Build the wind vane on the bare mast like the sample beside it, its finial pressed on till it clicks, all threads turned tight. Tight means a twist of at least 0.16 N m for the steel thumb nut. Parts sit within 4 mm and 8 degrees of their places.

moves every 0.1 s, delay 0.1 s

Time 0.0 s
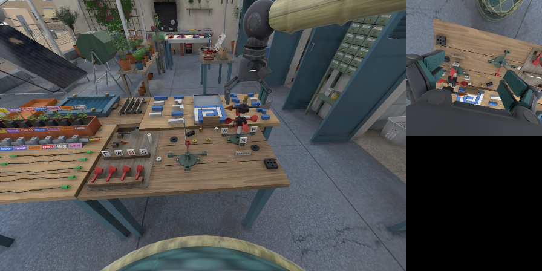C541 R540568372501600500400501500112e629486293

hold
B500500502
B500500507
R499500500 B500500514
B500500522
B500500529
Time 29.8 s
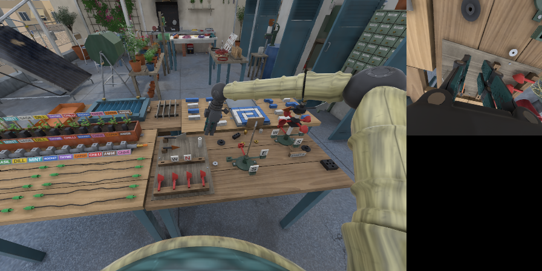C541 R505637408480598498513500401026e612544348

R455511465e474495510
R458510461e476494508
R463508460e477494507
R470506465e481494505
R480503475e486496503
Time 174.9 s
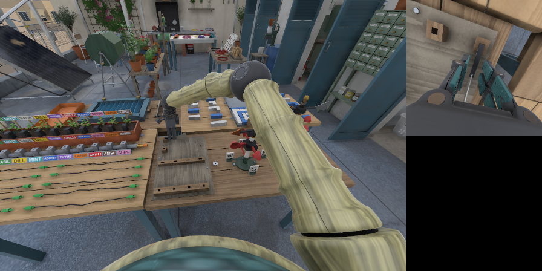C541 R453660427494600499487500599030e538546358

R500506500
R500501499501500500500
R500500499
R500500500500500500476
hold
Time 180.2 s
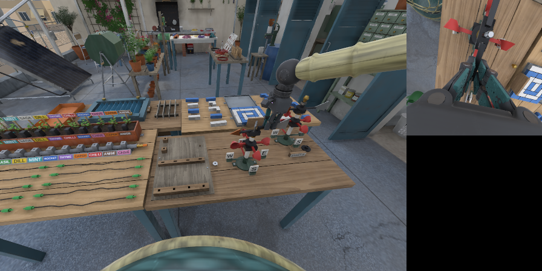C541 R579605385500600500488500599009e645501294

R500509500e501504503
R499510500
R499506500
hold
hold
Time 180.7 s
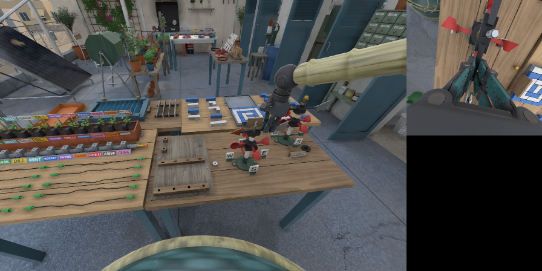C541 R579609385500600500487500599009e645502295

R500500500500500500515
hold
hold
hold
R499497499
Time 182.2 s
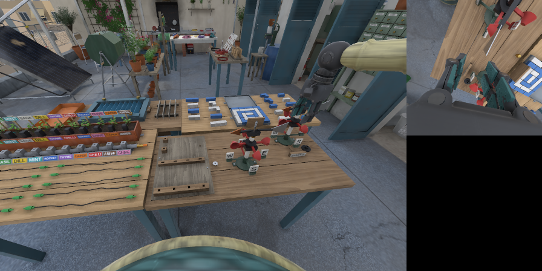C541 R617593385499600500460499592044e665516275

R554532510500484499500e516529498
R551537511500484499500e513527501
R547541512501484499500e511527505
R544544514501484499500e508524509
R540547516501485499500e504522515
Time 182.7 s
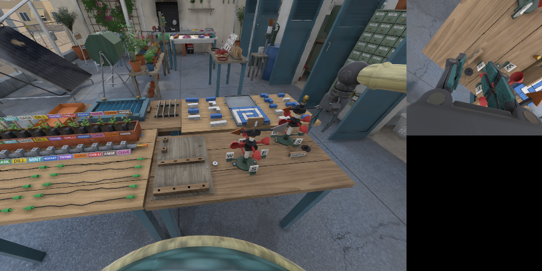C541 R645612391499600500434499575044e672531277

R537550518501485499500e501521519
R532552520501486499500e498521524
R527552522501487499500e495521528
R521552526501488499500e491521534
R514548527501490499500e488520536
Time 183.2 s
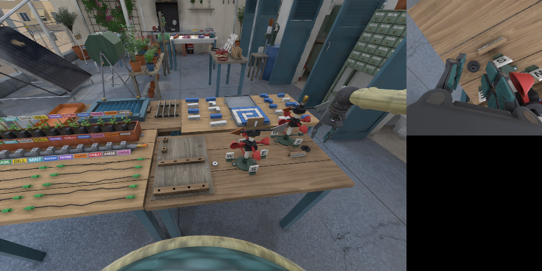C541 R662637401499600499418500557044e671540287

R506537524501492499500e488517531
R500523518501495499500
R498510510
hold
hold
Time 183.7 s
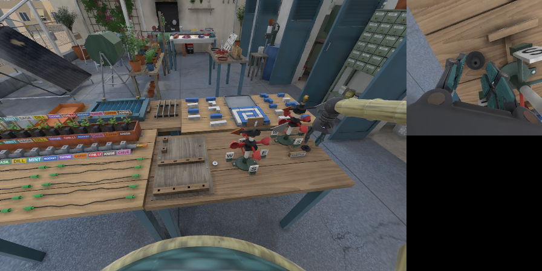C541 R666654412500600499411500546044e666547302

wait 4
R499499500
hold
hold
hold
R499506500
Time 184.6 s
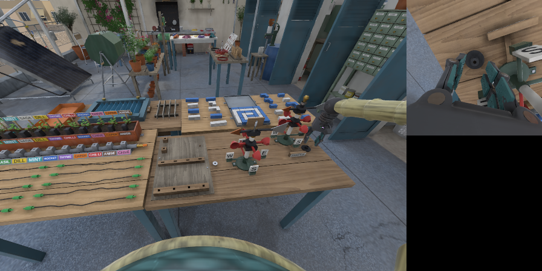C541 R666654412500600500411500546044e666547302

R499515500
R499521500
R500522500
R500518499
R500511500
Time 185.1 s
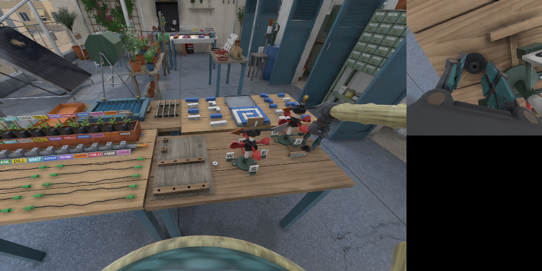C541 R666664412500600499411500546044e664551305

R499505500
hold
hold
R500498499500500500470
hold
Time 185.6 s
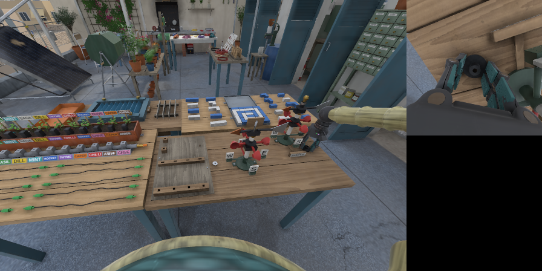C541 R666666412500600500411500546044e664551305

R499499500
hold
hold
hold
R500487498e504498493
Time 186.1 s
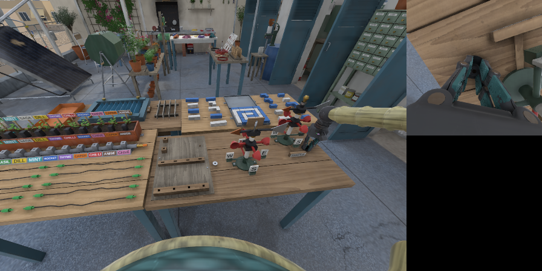C541 R666666412500600500411500546017e664551305

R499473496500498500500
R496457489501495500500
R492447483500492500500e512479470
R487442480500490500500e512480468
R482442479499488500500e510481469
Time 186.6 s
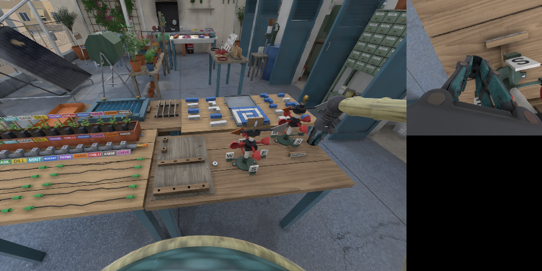C541 R664646407500600501408500538018e669545296

R476445479499487500500e507482473
R472446481499487500500e505484476
R467447481499486500500e503485480
R464449482499486500500e501485484
R460451484499485500500e498484489
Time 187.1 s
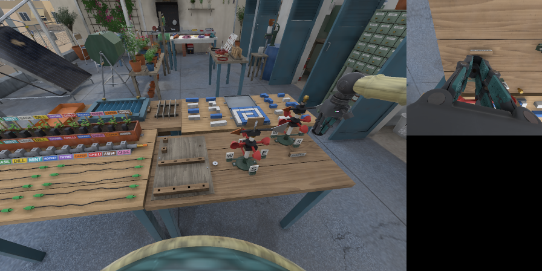C541 R648613395501600501401500512017e673534278

R457455486499485501500e496484493
R452458487499485501500e493481497
R449461488499484500500e491481501
R447465489499484500500e489481505
R445469491500485500500e487479508
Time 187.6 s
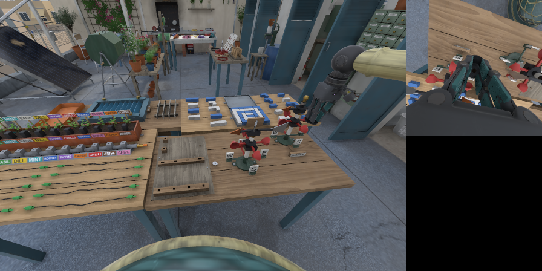C541 R622591388501600500402501482017e669524277

R442474492500485500500e484478512
R439480493499485501500e481478516
R437486496499486501500e478479520
R436491498500487501500e475480524
R435498499500487501500e473482527
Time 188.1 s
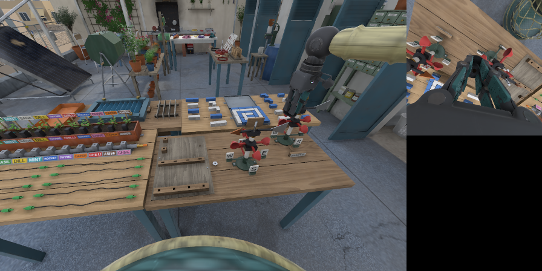C541 R589581385501600500410501457017e658512286

R436504500500488501500e472485530
R438511502500489501500e470488532
R443514504500491501500e470491532
R456514504500493501500e476495526
R471511502500496501500e484498518
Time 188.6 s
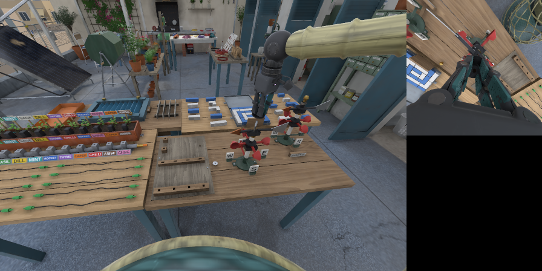C541 R559586386501600500420501441017e643505302

R486506501500498501500
R495502500
hold
R499500500
R501500499
R509501495
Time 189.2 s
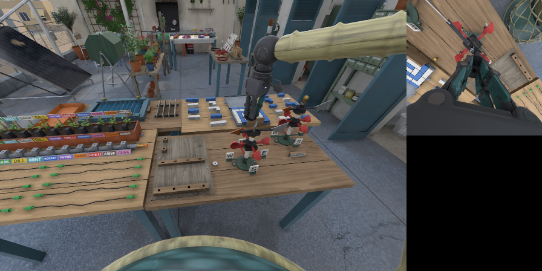C541 R555588386500600500421500439017e641505304

R517501491499500500500
R516501492
R510502495
R504503498
R501504499500500499500
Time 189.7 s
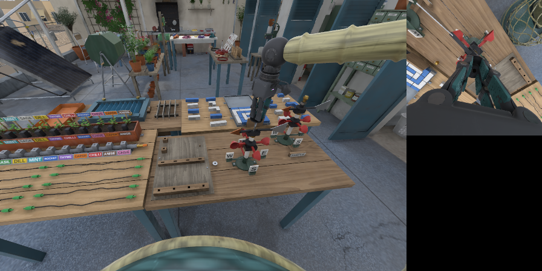C541 R562589383500600499421499439017e646507299

R500504500
R499505500
R499506500
R499508500
Re502505502
